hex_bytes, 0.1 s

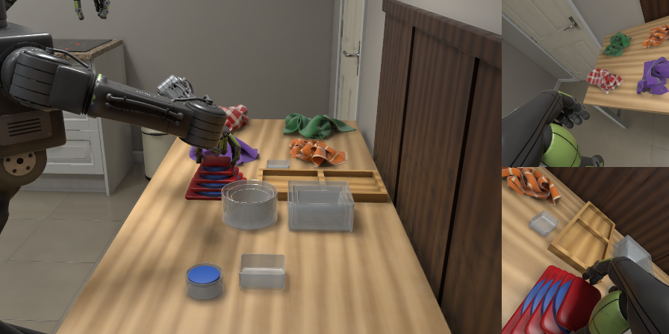R -96 500 1332, 1 100 0, 100 -1 -5, 82, tips 15 -2 125, 24 95 126, 7 95 125, -10 40 66, -21 39 59. L -484 145 1644, 0 100 0, -78 0 -63, 55, tips 15 -12 124, 21 -82 126, 4 -82 125, -12 -83 122, -27 -84 109. Base. Camera 591, 0 37 93, 100 0 0

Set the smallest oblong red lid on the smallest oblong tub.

8008008058008008003738018118017FF7E68018007EB8008008008008008008008008008008008008006D9800800800800800800800800800800800800800800800800800800
